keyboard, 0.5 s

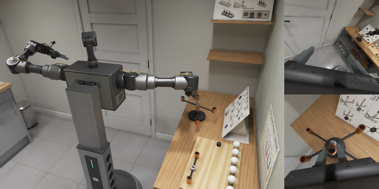R 388 967 1595, 52 79 31, 51 0 -86, 29. L -711 667 1875, 76 56 34, 49 -13 -86, 110. Base. Camera 1186, -3 50 87, 100 5 0

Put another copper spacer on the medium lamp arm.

R> d25 f6 w13 i1 x8
